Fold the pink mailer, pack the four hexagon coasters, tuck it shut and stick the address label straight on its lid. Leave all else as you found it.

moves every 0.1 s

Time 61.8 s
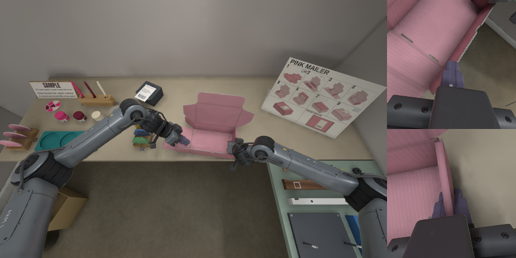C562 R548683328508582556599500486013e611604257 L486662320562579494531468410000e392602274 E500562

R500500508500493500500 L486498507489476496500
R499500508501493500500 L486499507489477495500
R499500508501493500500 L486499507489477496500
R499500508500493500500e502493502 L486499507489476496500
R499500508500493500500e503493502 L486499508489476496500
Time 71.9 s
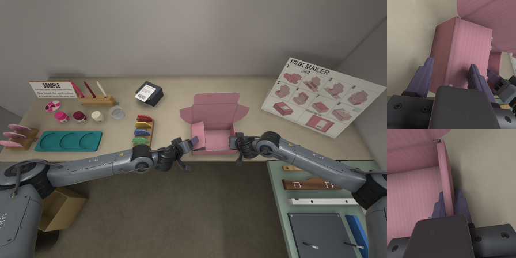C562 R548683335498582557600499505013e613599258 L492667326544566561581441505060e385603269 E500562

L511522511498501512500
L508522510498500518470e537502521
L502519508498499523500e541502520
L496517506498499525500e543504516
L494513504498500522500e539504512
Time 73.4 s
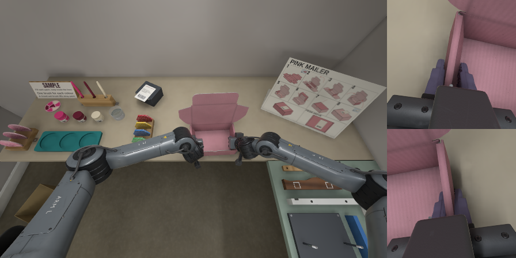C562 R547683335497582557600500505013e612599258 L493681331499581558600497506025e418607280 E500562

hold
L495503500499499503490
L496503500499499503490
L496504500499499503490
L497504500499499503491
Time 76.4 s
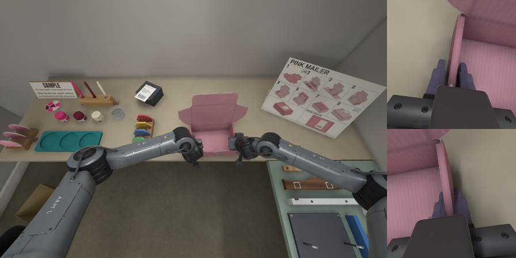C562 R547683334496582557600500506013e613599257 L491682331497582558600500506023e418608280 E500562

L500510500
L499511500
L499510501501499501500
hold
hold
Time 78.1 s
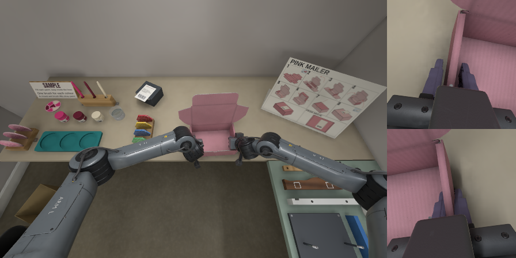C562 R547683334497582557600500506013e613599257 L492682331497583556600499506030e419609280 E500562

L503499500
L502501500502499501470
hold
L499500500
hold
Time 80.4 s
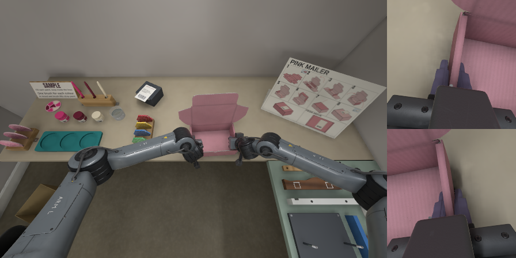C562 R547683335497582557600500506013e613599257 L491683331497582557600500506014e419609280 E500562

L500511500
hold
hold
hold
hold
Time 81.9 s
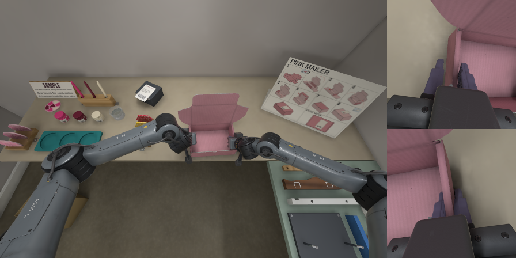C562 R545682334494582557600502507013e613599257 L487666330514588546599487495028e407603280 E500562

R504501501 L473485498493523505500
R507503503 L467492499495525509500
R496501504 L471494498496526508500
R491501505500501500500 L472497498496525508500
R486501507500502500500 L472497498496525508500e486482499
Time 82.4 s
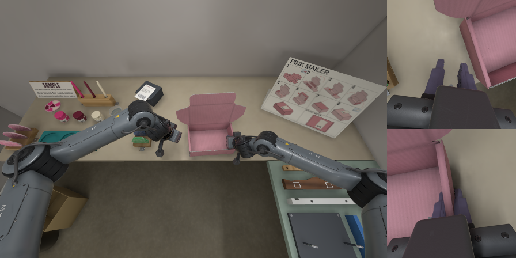C562 R544683336497582556600500506013e611600259 L471663329519594530586498450026e393595277 E500562

R483501509501502500500 L472497498495525509500e487475501
R482500510501502500500 L471496499496525509500e490474502
R482501510501502500500 L472496498496525508500e491472502
R482501510501502500500 L471496498495525508500e494476502
R481500510501502500500 L471495499495525508500e495475501
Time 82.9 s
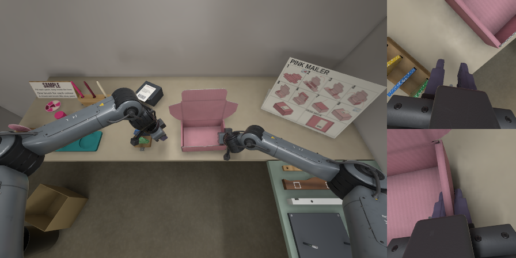C562 R535683341498582557600500503013e602603265 L457660329515598515557504418026e387581278 E500562

R481500509501502500500 L471496498496525508500e497475502
R482500509 L470496498496525508500e499474502
R483501509501502500500e491500505 L468497498496525508500e501471502
R484501509e482502509 L463498500496524508500e501468501
R485501507 L458500500496522507500e498474498
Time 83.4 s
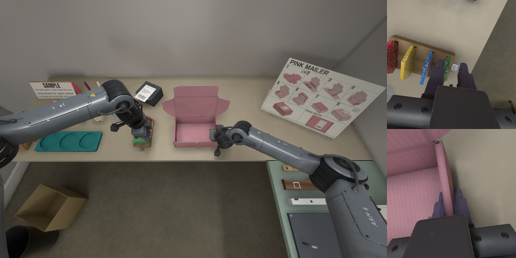C562 R525683346500582557600500500013e592605271 L439659328504600502511502401026e386566279 E500562

R487501505500501500500 L460502500498513504500e490488493
R491501504 L468505499499505502500
L482505499
hold
L500501500
hold
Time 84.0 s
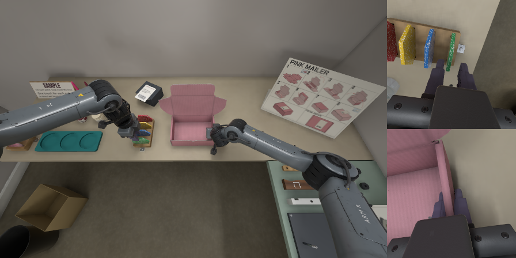C562 R521683348500582557600500500013e588606273 L425661328500600500499500400026e382563276 E500562

hold
hold
L501508500
L500517501
L500522501
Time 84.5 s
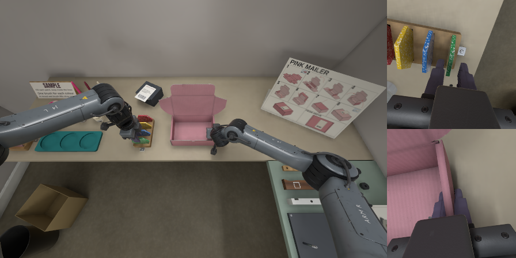C562 R522683348500582557600500499013e588606273 L425665328500600500499500400026e383565277 E500562

L500522502
L500521502
L499518501501500500474
L500511500
hold
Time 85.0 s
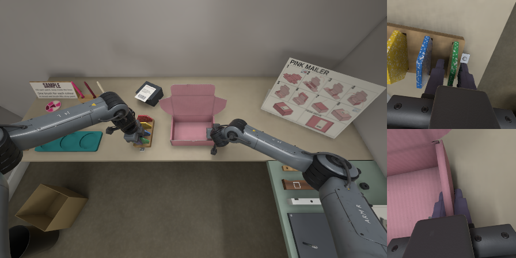C562 R522683348500582557600500500013e588606273 L425675329500600500499500400026e385571278 E500562

hold
hold
hold
hold
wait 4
L500498500
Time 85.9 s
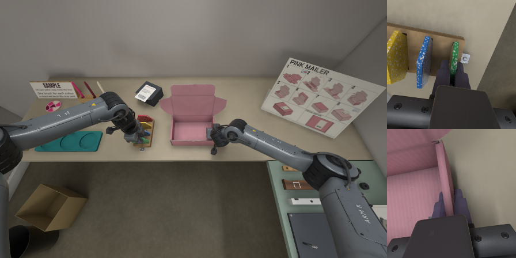C562 R522683348500582557600500500013e588606273 L425675329500600501499501400012e385571278 E500562

L500494500
L499484500
L500473500
L501461500e495477496
L505456500501500500500e496474496
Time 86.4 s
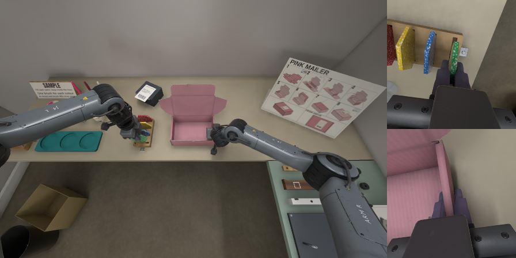C562 R522683348500582557600500500013e588606273 L425665329500600501499501400012e383564276 E500562

L521462502505500500500
L538474504510500500500
L549489506512500500500
L554499510512500500500
L556504515511499500500e536502520
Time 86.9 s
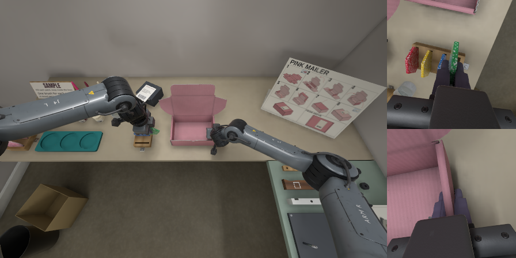C562 R521683348500582557600500500013e588606273 L446651332500598518499518402012e389560280 E500562

L555505519510499500500
L553505522508500500500
L552506523506500500500
L551507524506500500500
L549506523506500500500e548506509
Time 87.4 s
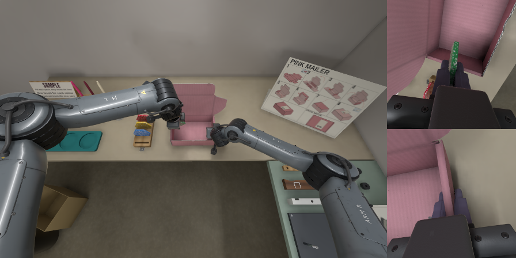C562 R522682348500582557600500499013e588606273 L476654344500595532500532405012e415563290 E500562

L541504519505500500500
L530503515504500500500
L515502508
L504501502
hold
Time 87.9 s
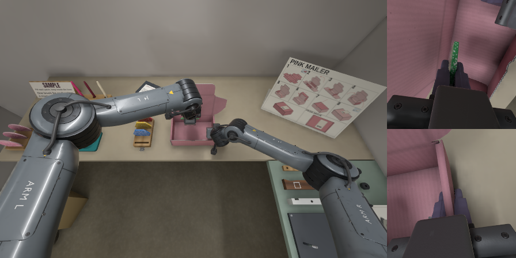C562 R522683348500582557600500500013e588606273 L490655350500593537500537407012e430565291 E500562

hold
hold
hold
L500509505
L500519510
L500525511
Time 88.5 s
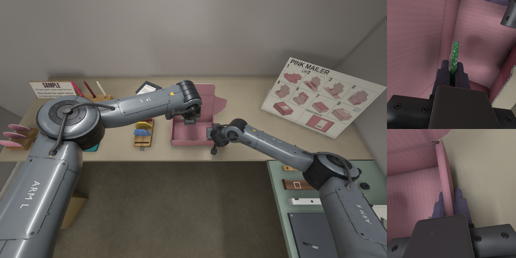C562 R522683348500582557600500500013e588606273 L490660353500593537500537407012e432568291 E500562

L500526511
L500524509
L500520505
L500517502
L500514500500501500528
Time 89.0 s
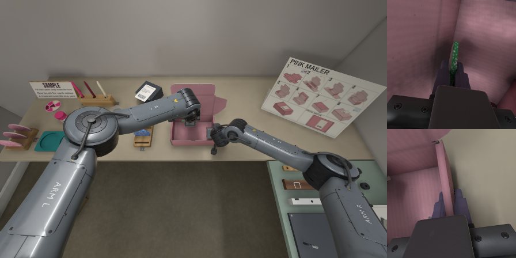C562 R522683348500582557600500500013e588606273 L490671357500593537500537407012e436576291 E500562

L500508500
L500503500
hold
hold
hold
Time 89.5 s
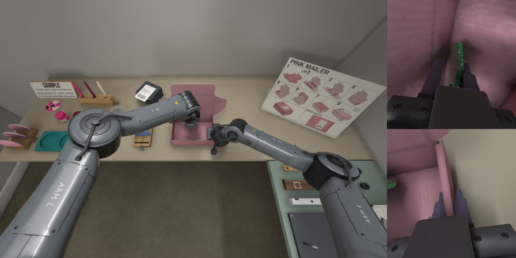C562 R522683348500582557600500500013e588606273 L490674357500593537499537407033e437578291 E500562

hold
hold
L500501499
L500506495
L500512490
L500515486e495504499
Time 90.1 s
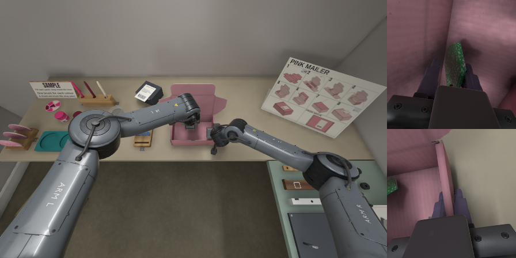C562 R522683348500582557600500500013e588606273 L490676355500593537499537407040e436579290 E500562

L500513485e496503500
L500510484e495503500
L500507482
L500493481
L500478480
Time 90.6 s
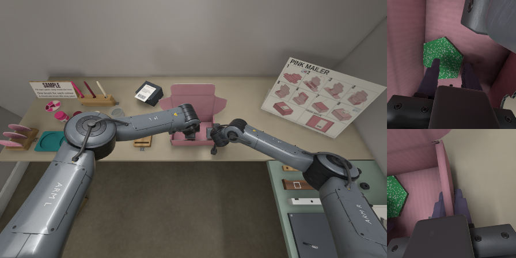C562 R522683348500582557600500500013e588606273 L490680345500593537499537407040e432579291 E500562

L499464485
L497456490499500500486
Re500500500 L484457494495500500500e479470500
L467464496491500500500
L453477498488500500500
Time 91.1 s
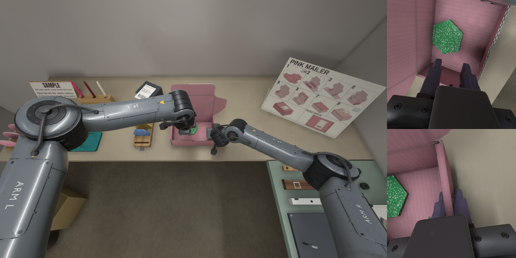C562 R522683348500582557600500500013e588606273 L483659340500595531499531405027e420565291 E500562

L445489500485500500500
L442494501484500500500
L441495501486500500500e474493492
L441497500488500500500e474492491
L441498500491500500500e478489491
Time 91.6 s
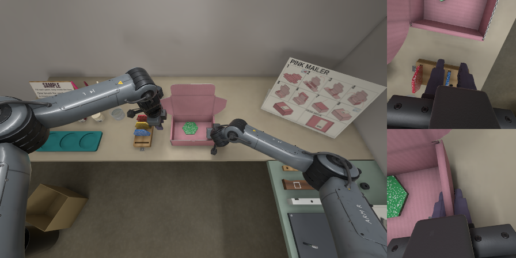C562 R522683348500582557600500500013e588606273 L451655340500600506499506400026e402561286 E500562

L441501500494500500500e476489489
L445504500
L460512499
L477518499
R500500500 L491513500
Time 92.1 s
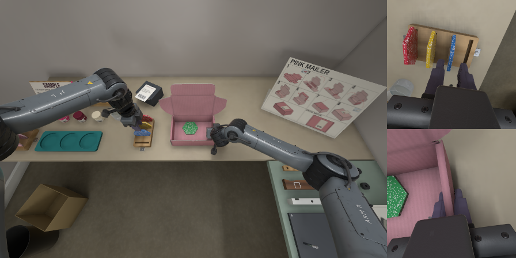C562 R522683348500582557600500500013e588606273 L426659340501600500499500400026e391561281 E500562

L498504501500500501500
hold
hold
L500509500
L500517500
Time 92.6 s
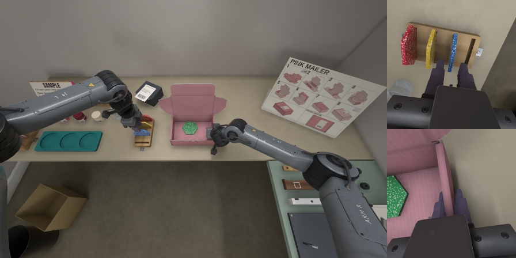C562 R521683348500582557600500500013e588606273 L425661340500600500499500400026e392562282 E500562

L500521500
L500522501
L501522500
L500519500
L500511500
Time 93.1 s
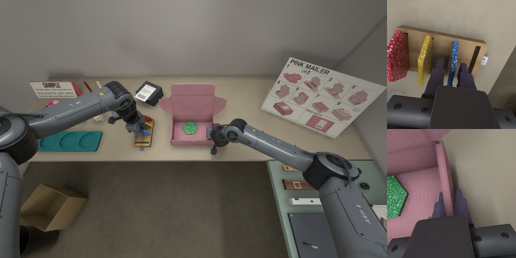C562 R521683348500582557600500500013e588606273 L426672340500600500499500400026e394569283 E500562

hold
hold
L500499501500500500474
hold
hold
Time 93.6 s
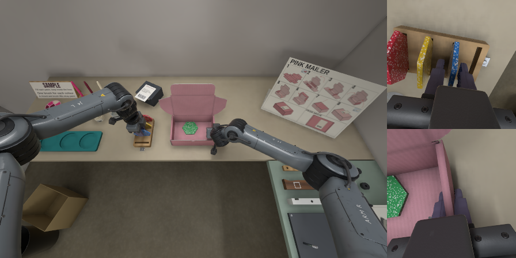C562 R521683348500582557600500500013e588606273 L426674341500600500499500400025e395570283 E500562

hold
hold
hold
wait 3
L500498500
L500494500
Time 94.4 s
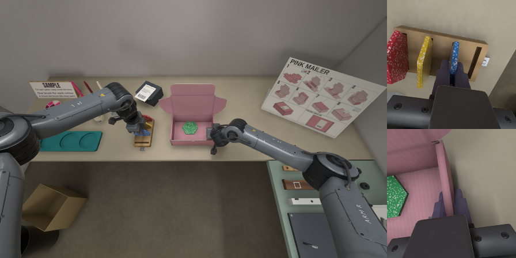C562 R521683348500582557600500500013e588606273 L426674341500600500499500400012e394569283 E500562

L500484500
L500474500e495482498
L501463500e493475496
L504457500501500500500
L518462502505500500500
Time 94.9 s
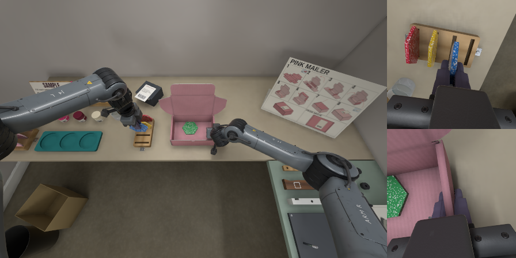C562 R521683348500582557600500500013e588606273 L427655341500600503499503400012e391560281 E500562

L534472503509500500500
L547487504512500500500
L553498506513500500500
L556504507511500500500e527503513
L555505509509500499500e533502514
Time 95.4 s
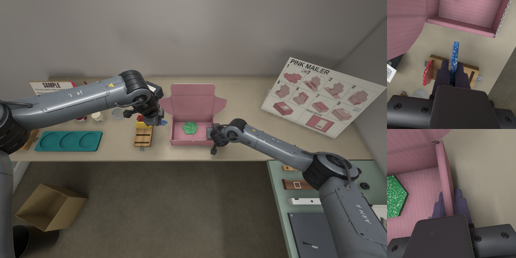C562 R521683348500582557600500499013e588606273 L455651344500597523499523403012e399557284 E500562

L555506510508500499500
L554506510507500500500
L553506511506500500500
L551506511506500500500
L542505509505500500500
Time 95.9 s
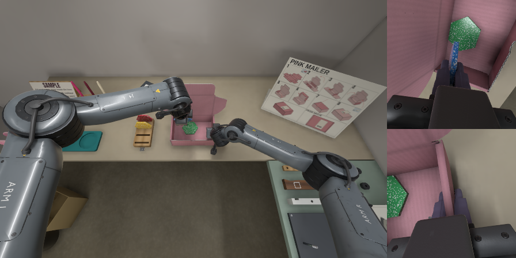C562 R521683348500582557600500499013e588606273 L484655349500594535499535406012e422562291 E500562

L531504506504500500500e529503502
L516501504
hold
L500499500
hold
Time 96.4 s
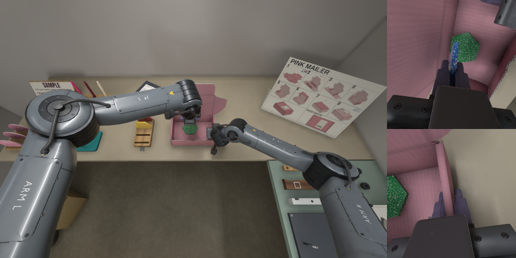C562 R521682348500582557600500500013e588606273 L490655350500593538499538407012e430563291 E500562

L500502501
L500509505
L500516510
L500521512
L499523512
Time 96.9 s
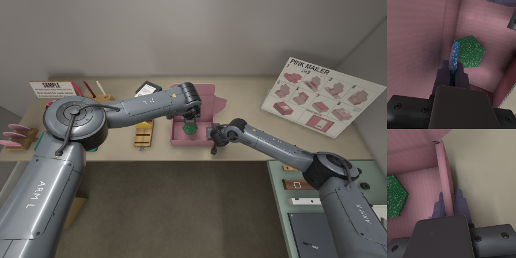C562 R521682348500582557600500500013e588606273 L490663355500593537499537407012e433567291 E500562

L500521508
L500518505
L500516502
L500513501500500500528
L500508500
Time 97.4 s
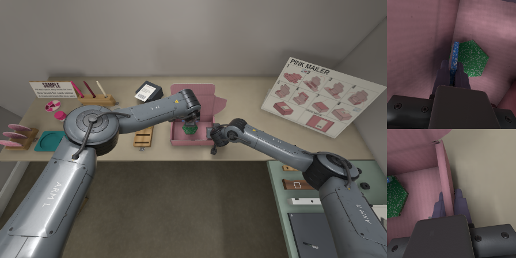C562 R521682348500582557600500500013e588606273 L490672357500593537499537407012e437574291 E500562

hold
hold
hold
hold
hold
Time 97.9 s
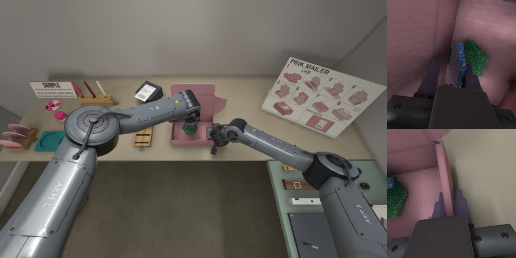C562 R521682348500582557600500500013e588606273 L490672357500593537499537407040e437575291 E500562

hold
L500501499
L500506495
L500512490
L500514486
L500513484e496504500
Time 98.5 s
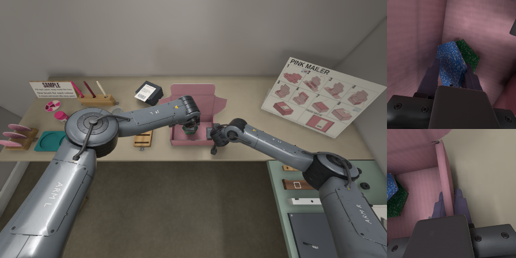C562 R521683348500582557600500500013e588606273 L490677352500593537499537407040e435577291 E500562

L500511484e496501500
L500506483
L500493481
L500478481
L498464485
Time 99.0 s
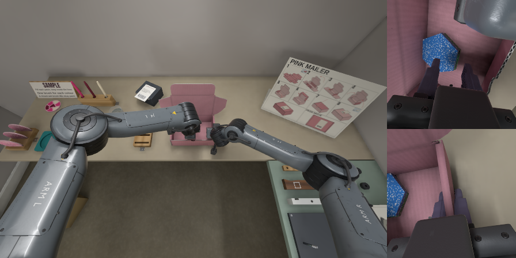C562 R521683348500582557600500500013e588606273 L490673342500593537499537407040e430574291 E500562

L494456489499500500486
L478460494495500500500e476472499
L461471497490500500500e468475496
L449483500487500500500
L443491502486500500500
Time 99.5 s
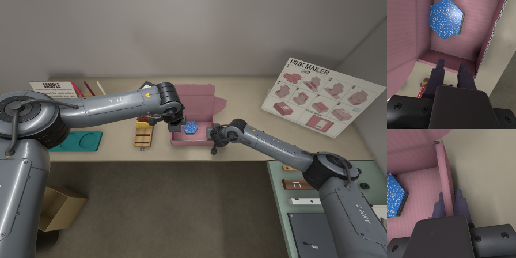C562 R521683348500582557600500500013e588606273 L471657340500597523499523403026e415561290 E500562

L441495503486500500500
L441495504487500500500
L442496507489500500500
L443498511490500500500e487497495
L445501518493500500500e495499498
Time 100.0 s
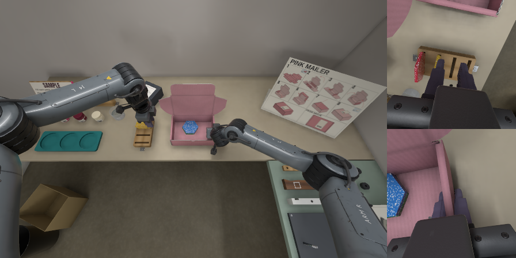C562 R521683348500582557600500500013e588606273 L439655344501600502499502400026e401560286 E500562

L451504523e500503500
L465512518499500501500
L480518511
L492513505
hold
